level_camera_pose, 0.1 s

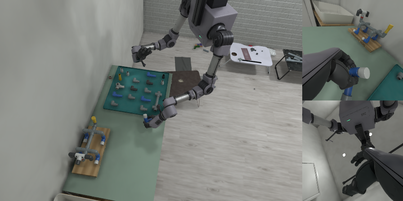R -13 1018 1106, -6 -47 -88, 67 -67 31, 73, tips 15 3 124, 25 91 125, 5 91 125, -11 40 66, -27 38 59. L 7 1304 734, -52 68 52, 49 -26 83, 26, tips 14 -28 123, 22 -68 127, 5 -71 127, -12 -43 55, -28 -41 50. Base. Camera 1428, 2 82 57, 100 -3 0
R497754527494453412567433531073t500500500i500500500m500500500r500500500l500500500 L502826434448568552549474583026t500500500i500500500m500500500r500500500l500500500 B500500500

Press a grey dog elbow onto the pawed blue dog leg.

Rl500500499 L511832422459584536552490585012t503483494i499509498m500509497
